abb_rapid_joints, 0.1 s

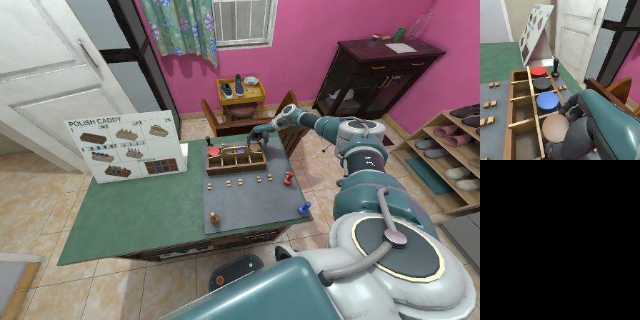R joints 62 51 -88 50 143 -60 -55, 567 -293 84, -30 42 -86, 79 61 2, 35, tips 15 12 124, 15 80 125, 6 45 63, -10 43 56, -22 42 51. Torso joints 841. Base. Head -22 55. Camera 121 -33 701, 53 -21 -82, -38 -93 0
MoveAbsJ [62.2,51.5,-87.6,50.5,143.1,-60.2,-55.4], vmax, fine, tool0;
g_MoveTo 35.5;
Set_thumb [15.2,12.1,124.3];
Set_index [14.5,80.4,125.2];
Set_middle [6.1,44.8,63.0];
Set_ring [-10.1,43.4,55.5];
Set_little [-22.0,41.8,50.6];
Set_torso [840.5];
Set_base [0.0,0.0,0.0];
Set_head [-22.1,55.0];

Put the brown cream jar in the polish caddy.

MoveAbsJ [62.3,51.6,-87.6,50.5,143.0,-60.4,-55.2], vmax, fine, tool0;
g_MoveTo 37.3;
Set_thumb [15.2,11.3,124.3];
Set_index [14.6,81.4,125.2];
Set_middle [6.1,44.8,64.0];
Set_ring [-10.2,43.7,55.4];
Set_little [-21.6,41.8,50.6];
Set_head [-21.9,55.0];
